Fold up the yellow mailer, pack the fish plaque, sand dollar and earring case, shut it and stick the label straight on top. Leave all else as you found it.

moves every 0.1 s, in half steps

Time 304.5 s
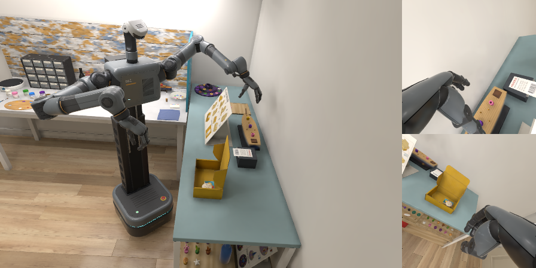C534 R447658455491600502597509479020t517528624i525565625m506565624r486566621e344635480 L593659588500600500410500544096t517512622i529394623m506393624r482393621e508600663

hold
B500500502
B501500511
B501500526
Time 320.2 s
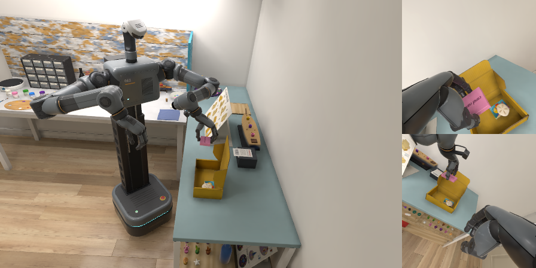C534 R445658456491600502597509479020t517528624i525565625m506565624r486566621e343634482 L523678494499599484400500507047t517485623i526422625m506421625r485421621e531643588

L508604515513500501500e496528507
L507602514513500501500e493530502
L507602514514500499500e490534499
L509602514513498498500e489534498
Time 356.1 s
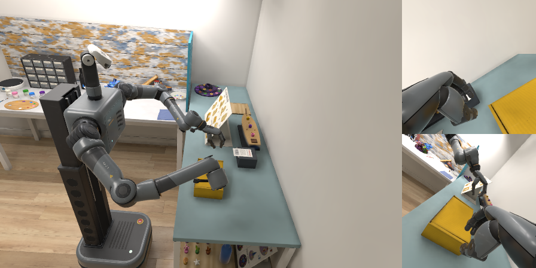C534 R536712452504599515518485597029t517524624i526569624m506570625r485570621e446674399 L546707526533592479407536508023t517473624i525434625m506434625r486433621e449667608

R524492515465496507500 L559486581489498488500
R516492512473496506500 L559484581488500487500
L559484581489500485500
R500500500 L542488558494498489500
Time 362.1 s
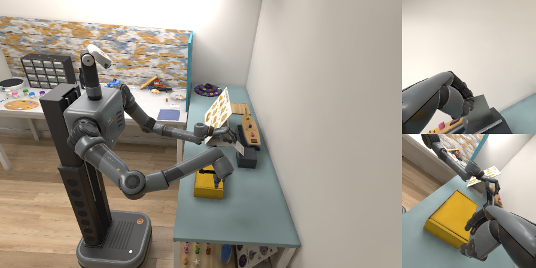C534 R538711453500600500517500599029t517524624i526569624m506570625r485570621e453669405 L569708535575559471439579503000t517456621i524446624m506441623r486440620e434710575

L453432478
L446446458500504497500
L442466436
L440484420501502496500
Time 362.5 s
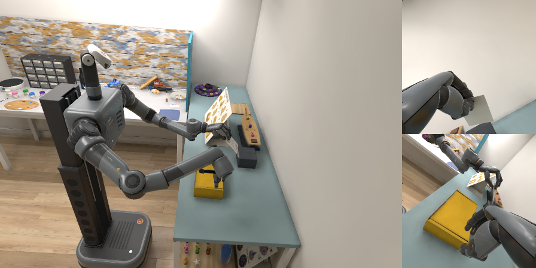C534 R538711453500600500517500599029t517524624i526569624m506570625r485570621e453669405 L555696525576558469440580503000t517456621i524446624m506441623r486441620e433703592

L441490416501502496500
L441492416500504494500
L441492416e487522470
L441492416500502494500e492518469
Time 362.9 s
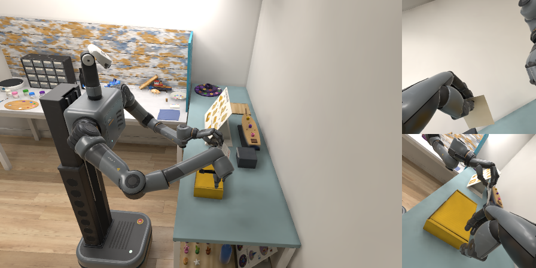C534 R538711453500600500517500599029t517524624i526569624m506570625r485570621e453669405 L542694506577555468443582504000t517456621i524446624m506441623r486441620e430708586

L441492416500502494500
L441492416501502496500
L441492416500504497500
L444492421498504496500
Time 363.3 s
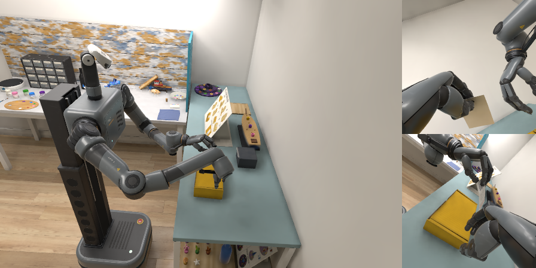C534 R538711453500600500517500599029t517524624i526569624m506570625r485570621e453669405 L530692490578552467446584505000t517456621i524446624m506441623r486441620e428713577

L466494451e500508476
hold
L500500500
Li499512495m500504498r500501500
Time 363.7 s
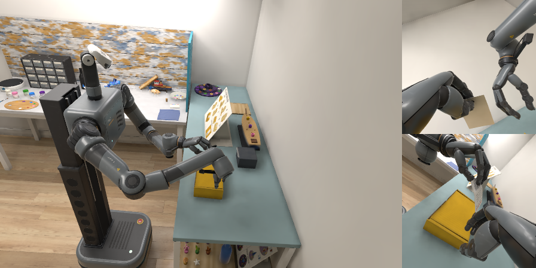C534 R538711453500600500517500599029t517524624i526569624m506570625r485570621e453669405 L525692484579551466447585505000t517456621i524446624m506441623r486441620e428714574

L500502500498498499500
L498518499487492499500
L500536500476484503500
L502548501473482503500
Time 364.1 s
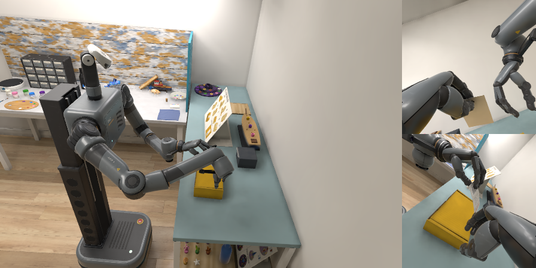C534 R538711453500600500517500599029t517524624i526569624m506570625r485570621e453669405 L526697484581548466446584491000t517457621i524447624m506441623r486442620e424716570

L506550500476484500500
L511550499
L514546499496498499500
L504544498
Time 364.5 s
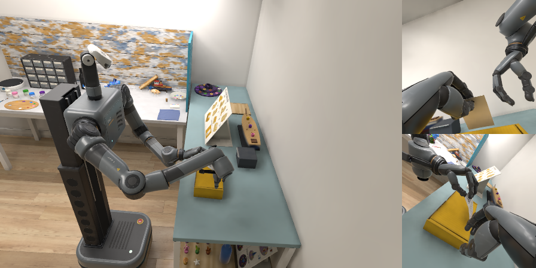C534 R539711453500600500517500599029t517524624i526569624m506570625r485570621e453669405 L528707483583544467448583480000t517457621i524447624m506441623r486442620e423717567

L492542501
L482538503
L479536503
L479538503
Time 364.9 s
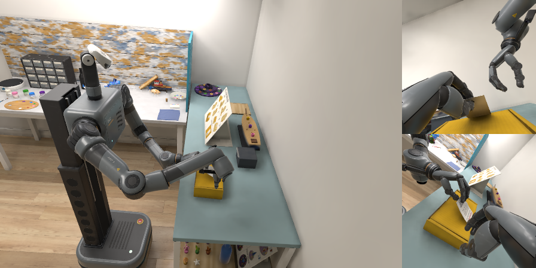C534 R538711453500600500517500599029t517524624i526569624m506570625r485570621e453669405 L524716484583545466448583481000t517457621i524447624m506441623r486442620e421717568

L483536501
L492522501
L497508500t503490497r500501500
hold
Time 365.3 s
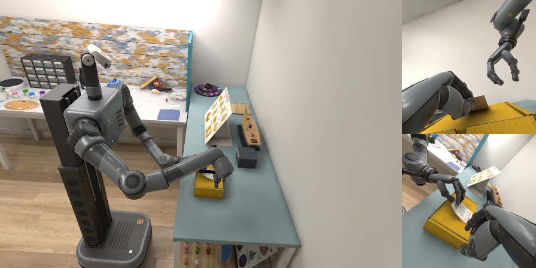C534 R538711453500600500517500599029t517524624i526569624m506570625r485570621e453669405 L522720484583545466447583481000t517457622i524447624m506441623r486442620e420717569

hold
R505518539 L498498493
R509536572 L495498488
R505528555 L498500493
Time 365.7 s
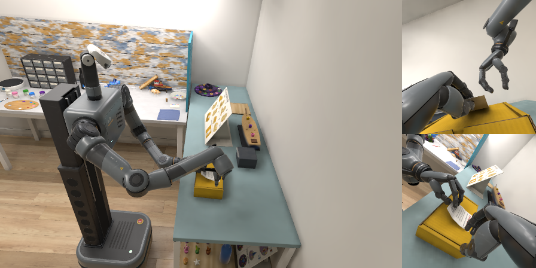C534 R539715461500600500517500599029t517524624i526569624m506570625r485570621e455671409 L522720482583545466447583481000t517457622i524447624m506441623r486443620e420717568

hold
hold
Li499513495m500504499r500501500
R500500500500502500500
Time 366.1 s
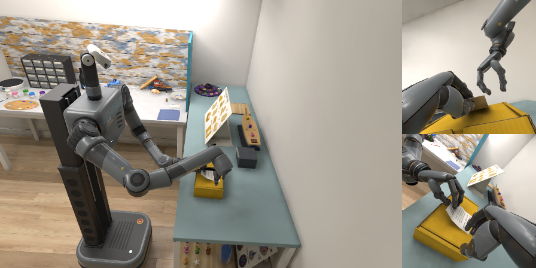C534 R540716463500600500517500599029t517524624i526569624m506570625r485570621e455671410 L522720482583545466447583481000t517457622i524447624m506442623r487443620e420717568

R502500501 L500500500
R503504521 Lt503488495i499513494m500504498r500501500
R504512554
R505520576500498500500
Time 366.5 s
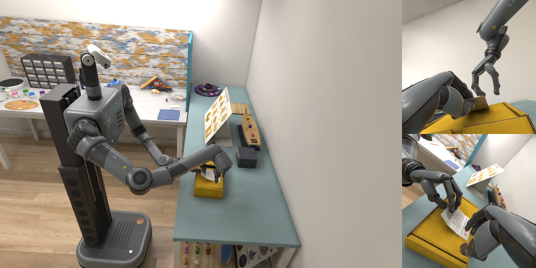C534 R540717468500600500518500598029t517524624i526569624m506570625r485570621e457672413 L522720482583545466447583481000t517457622i524447624m506442623r487444620e420717568

R504524578
R504526559e514502533
R503526530
R501526508
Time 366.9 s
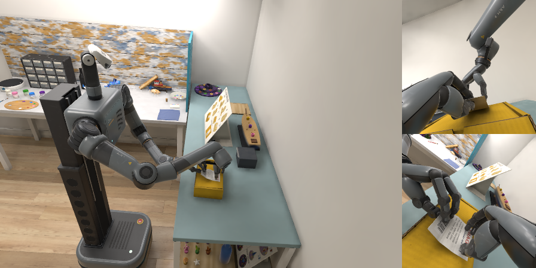C534 R541723481500600500517501599029t517524624i526569624m506570625r485570621e460673421 L522720482583545466447583480000t517457622i524448624m506442623r487444620e420718568

R499528504
R499526502
hold
hold
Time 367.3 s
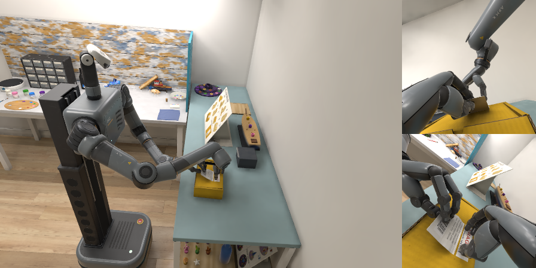C534 R541724482501600499517501599030t517523624i526569624m506569624r485570621e460673422 L522720482583545466448583481000t517458622i524448624m506442623r487444620e420717568

Rt500502500 L503498500t501494498i499506497m500502499
Rm500501501 L503496500t500501500i500501500m500501500
L503496500i500499500m500499500r500499500
Ri500500501 L504496501t500501500i500498500m500498500r500498500
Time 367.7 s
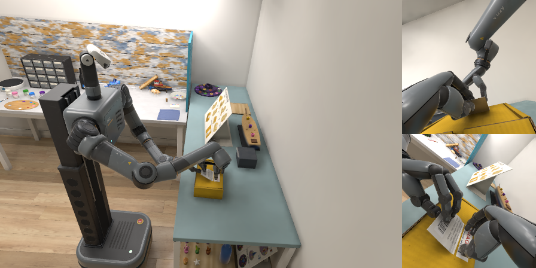C534 R541724482501600499517501599030t517523624i526569624m506569624r485570621e460673422 L522719482583545466448583481000t516460623i524447624m506442623r487444620e420717568

Rt501503500 Lt500501500i500497500m500497500r500497500
Rm500502501 L504498501t500502500i500497500m500496500r500496500
Rt501504500i500501500 Lt501509500i501491500m500493500r499494500
R498526499 L504500501t501511500m500495501r500495501
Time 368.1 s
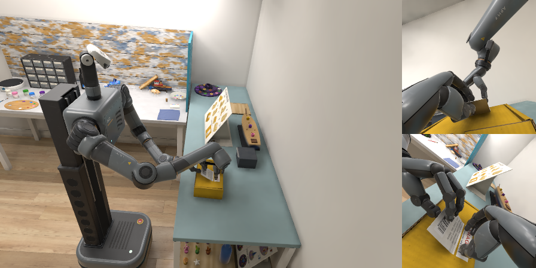C534 R541724482501600499517500599030t517523624i526569625m506569624r485570621e460673422 L522718482583545466448583481012t516466623i525440624m506435624r486438620e420717568

Ri500501500 Lt501510500m500499501
Lt502507500
Rt501505499 Lt502505500i500499500r500499500
Rm500503501 Lt503503501
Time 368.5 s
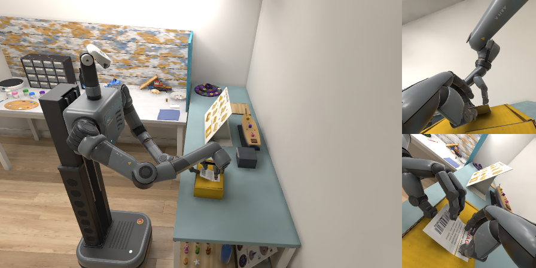C534 R541724482501600499517501599030t517523624i526569625m506569624r485570621e460673422 L522718483583545466448583481022t516475623i525436624m506436624r486436621e420717568

Lt503501501
Lt503499501
L500504497
Rt501506500 L497504497t502498500
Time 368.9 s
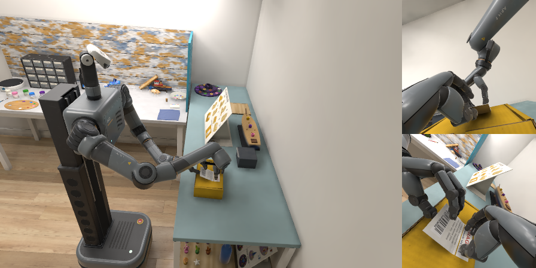C534 R541724482501600499517500599030t516523623i526569625m506569624r485570621e460673422 L522719483583545467448583481022t517474624i525436624m506436624r486435621e420717568

Rm500503502 L494502498t502498500
Ri500502501 L490500499499500502500t502498500
Rt502506499i500501500 L484500500t502497500
L479498500
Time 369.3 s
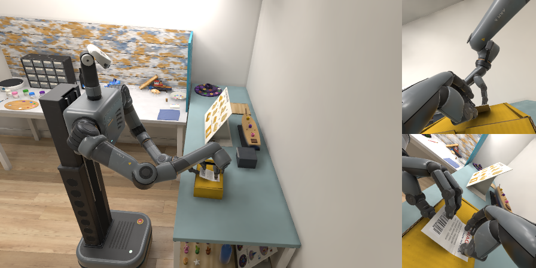C534 R541724482501600500517500599028t518525624i526569625m506569624r485570621e460673422 L520719483583545467447583480020t517473624i525436624m506436624r486435621e419718569

Ri500502500 L473496500t502497499
Rm500504502 L473498500
Rt498502500m500505502 L473498498t503497499e488500511
Rt497500501 L474498499
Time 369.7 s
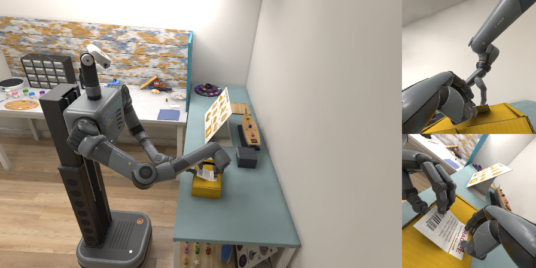C534 R541724482500600500516499599023t520529623i526570624m506569624r485570621e460674422 L515719483583545467448583480019t517471624i525436624m506436624r486435621e416718570

Rt497498501m500505502 L482498500
Rt496496501
Rt496494501
Rt495493501i500500501m500505502 Lt501498499
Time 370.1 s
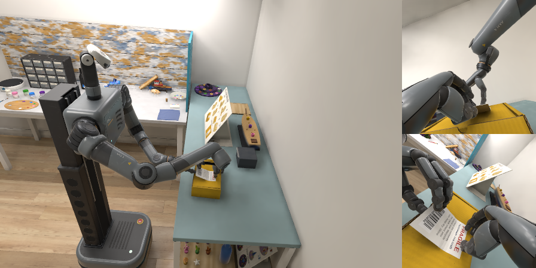C534 R541724482501600500517500599023t519530623i526570625m506569625r485570621e460674422 L514719483583545467447583480018t518471624i525436624m506436624r486435621e415718571

Rt495492501
Rt495491501
Rt496491501
R501528493t496491501m500506501 L494500500
R501530493t496491501i500502500 L489502501t500499499
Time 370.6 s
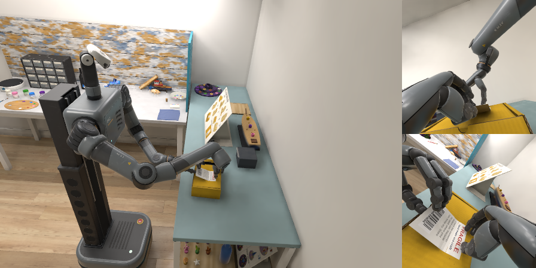C534 R541724483501600501517499599025t517527623i525569625m506570625r485570621e460674422 L513719484583545467447583480018t518471624i525436624m506436624r486435621e415718571

Rt496490501 L484500500
L484498500t500499500
Rt497489501m500503501 L496504502t499501501
hold
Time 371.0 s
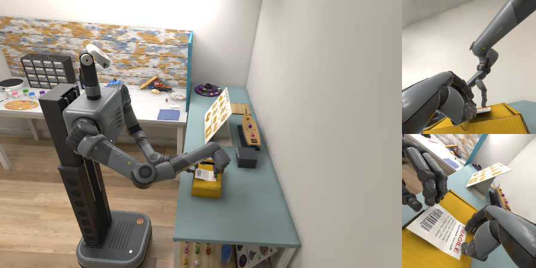C534 R541724483501600500517500599027t516527623i525569625m506571624r485570621e460674422 L510718484583545466447583480018t518470623i525436624m506436624r486435621e412718572

Rt497488502m500502502 Lt499501500
Rt499492502i500502500m500502501
Rt501501500i500498500m500499500
Rt501507499i500494499m500497499
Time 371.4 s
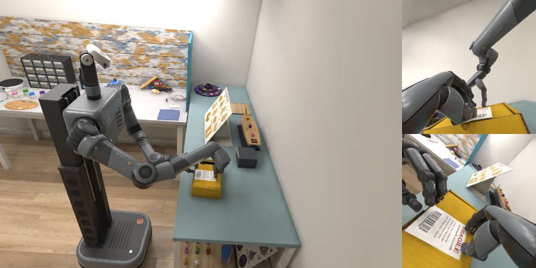C534 R541724483501600500517500599027t516526623i526569625m506571625r485570621e460674422 L510718484583545466447583480018t517471623i525436624m506436624r486435621e413718572

Rt501508498 L508504497
Rt501507499 L510506495
Rt501504499i500497499 L510506498
Rt500500501i500498500
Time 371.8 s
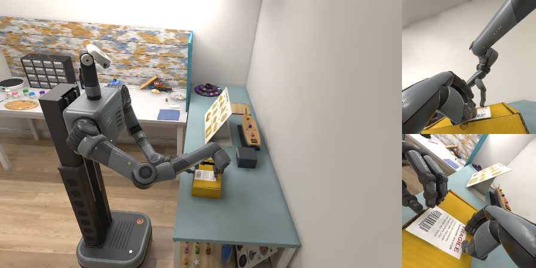C534 R541724482501600501517499599021t517531622i525568624m506568624r485570621e460674422 L510719483583545466447583480019t517471623i525436624m506436624r486435621e413718572

Rt500498501i500499500m500501500
Rt500497501
Rt500495501i500500501 Lt500501500i500499500m500499500r500499500
R501520493 L502504510510498501500t500507500i501493500m500493500r499493500
R501506493 L499506528523494501500t500512500i501488500m500488500r499489500
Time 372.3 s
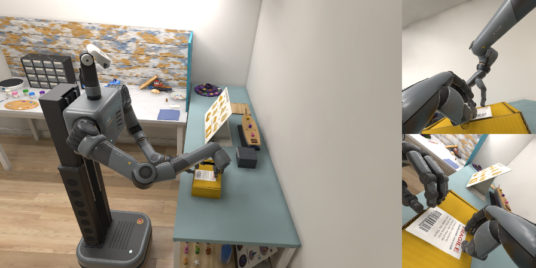C534 R541724482500600501517499599022t517530622i525568624m506569624r485570621e460674422 L510719485583546468447583482023t517473623i525434624m506433624r486433621e413718572

R501494493i500501500m500500501 L498508541531492501500r499490500
R501480496t500497501 L497508543533494502500
R490476499t500497501i500501500m500501501 L497506543530494508500m500498500
R473486503 L498506541527494515500
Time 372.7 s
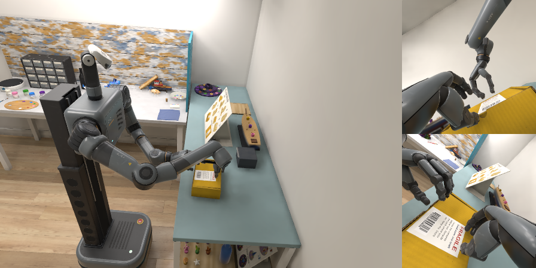C534 R541722481500600500517500599027t517525623i525569624m506569625r485570621e459673420 L510721493584552482447585497042t517482623i526424624m506424624r485423621e408718577

R465498504500502500500t500499500 L502508537520498523500
R463502502 L507508528513500530500
R472508502 L511506523508500533500
R489514501 L513508519505500534500
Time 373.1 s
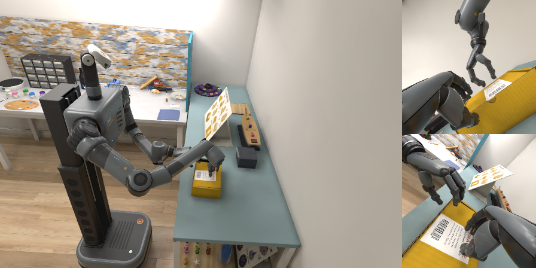C534 R534721482500600500518500598029t517524624i526569625m506570625r485570621e455676414 L511723501572569491432573507043t517483623i526424624m506423625r485423621e404718577

R499518502 L510514516505500528500
R502520501 L506520511503500521500
R500520500 L503528505499500513500
R500520500 L500530503
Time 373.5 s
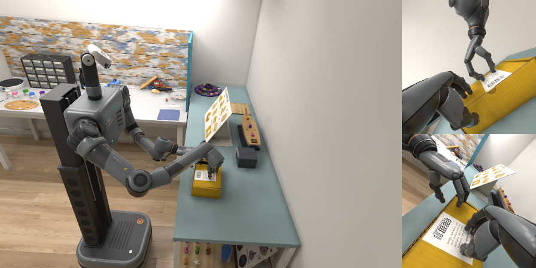C534 R533724483500600500518500598029t517524624i526569625m506569625r485570621e455677415 L513727504557582493419558509043t517483623i526424624m506423625r485423621e405718575

R500522497 L502524501502498501500
R500522497m500501500
hold
hold
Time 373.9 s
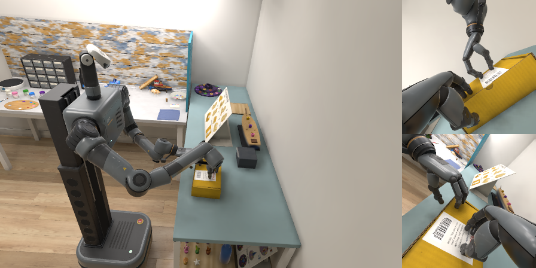C534 R533724483501600500518500598029t516524623i526570625m506569624r485570621e455677415 L512729504558581494419558509044t517483623i526424624m506422624r485423621e405718575

L504512501m500502500
L504516501
R501522498 L504520501i500499501m500503501
R504522498 Lm500504501
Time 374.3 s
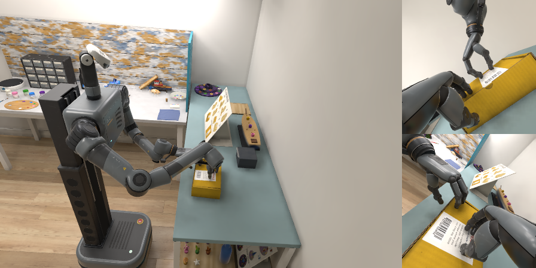C534 R533724483501600500518500598029t516524623i526569625m506569624r485570621e455677415 L512729504559581494420559509045t517483623i526423625m506420624r485423621e405718575

R507522498500502503500m500501501
R513522498 Lm500506500
R514522496500504500500t501501501 Lm500507500
R515522498 Li500502499
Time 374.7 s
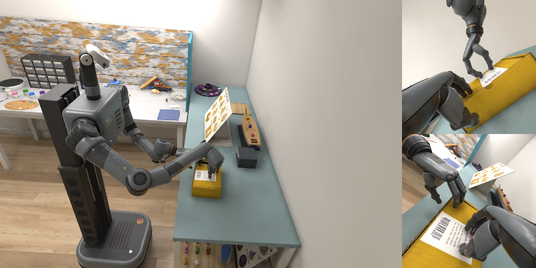C534 R534724483501600500520500598030t519523624i526569625m506569624r485570621e456677416 L512729504559581494420559509046t517483623i526422625m506420625r485423621e404718575

R515524498502502501500m500502501 Lm500508500
R517524496502502501500t497502500 Lm500509499
R517524496t495502500
Rt494502499 Lm500510499
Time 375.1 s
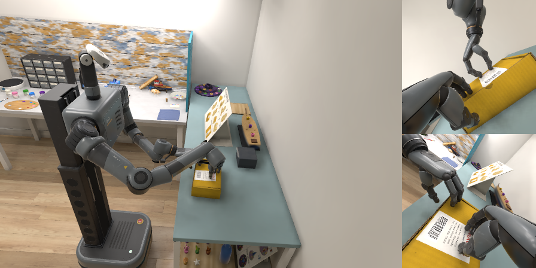C534 R536724483500600499521500598030t521523624i526569625m506569625r485570621e457676417 L512729504559581494420559509045t517483623i526423624m506420625r485423621e404718575

R511524496502500501500t493502499 Lm500510499
Rt493502499 Lm500511499
R508524497t494502499
R508520497 L507516501m500512498
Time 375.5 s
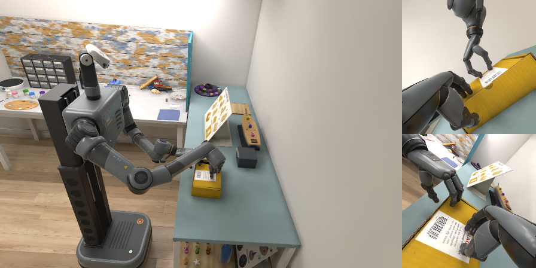C534 R536724483500600500521500598028t516525623i526569625m506569624r485570621e457676417 L512729504559580494420559509045t517483623i526423624m506421625r485423621e405718575

R504502495t495501500m500503501 L507496501
R494486495 L503474505m500512498
R465484501500498500500t501499501e483498464 L496456526
R435494504500496500500t504499500m500499500 L486444549i500499500m500497500
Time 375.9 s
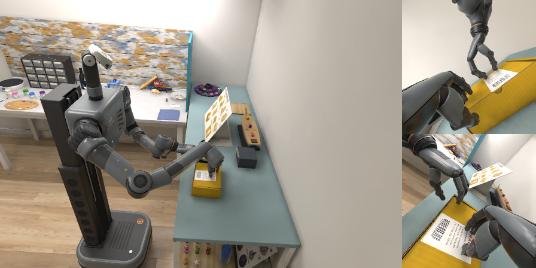C534 R532723483500600500520500598029t514525624i526569625m506572625r485570621e455676413 L513723508557582494418557509039t517483623i526424624m506432623r485423621e405718577

R446514504500496500500t504499500 L480444565m500492501e484480552
R479528503 L482448572m500492501e480474559
R500526503 L488454574500500500500e477474557
R503514500 L492458567e476476551
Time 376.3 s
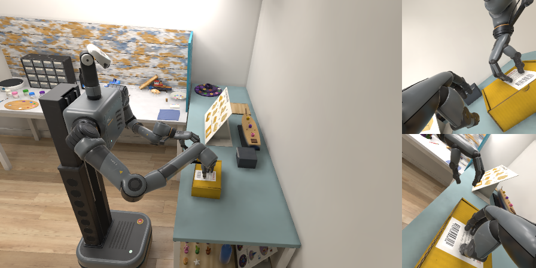C534 R526725483501600500519500598029t517523623i526569625m506569624r485570621e451678409 L508711524557582494419558508043t517483623i526423624m506424624r485423621e400713589

R501498498m500501500 L494474540
R496482499
R469482502 L503500500
R442496505
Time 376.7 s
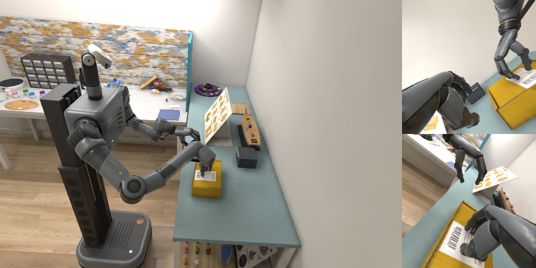C534 R524722484500600500519500598029t517524623i526569625m506570624r485570621e450678407 L508710528557582494418557508043t517483623i526423624m506424624r485423621e398711592

R454518504
R482530503
R499524502
hold
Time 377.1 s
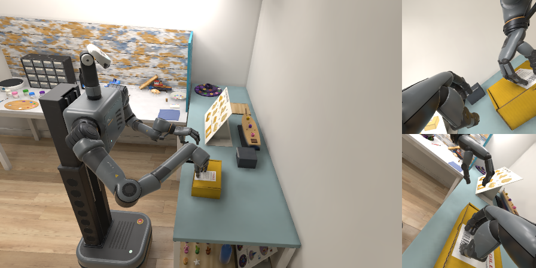C534 R518725484501600500519500598029t517523623i526569625m506570624r485570621e447680405 L508709527557582494419558508043t517483623i526423624m506424624r485423621e399711592

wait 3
Rm500500501
Ri500501500 L502500501
L500500503
Rt499502500m500501501
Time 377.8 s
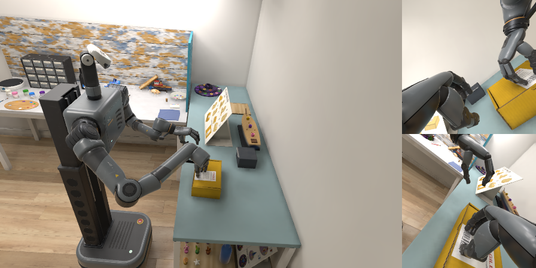C534 R518725484501600500519500598030t517523624i526570625m506569624r485570621e447680405 L507709528557582494419558508043t517483623i526423624m506424624r485423621e398711593

hold
hold
R498480485t499497500i500505500m500507501r499506500 Lt500505500i500495500m500494500r500495500
R492448469t499489500i501511500m500514500r499511500 Lt500511500i501490500m500489500r499489500
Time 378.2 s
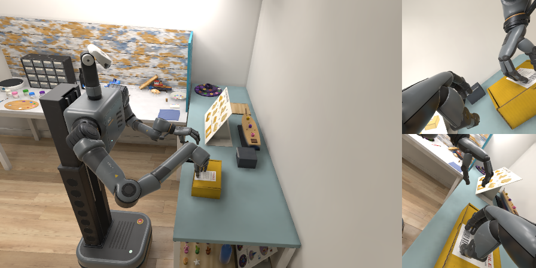C534 R517722482500600500519500598035t516522624i526573625m506573625r485573621e446680404 L508709528557582494419557508049t517486623i527420624m506420624r484420621e398711593

R487436448t500484500i501515500m500517499r499513500 Lt500514500i501487500m500487500r499487500
R478448428t500482500i502516500m500516499r499515500 Lm500491500r499491500
R475456419m500509500r499511500 L497498500
R476458418t500494500
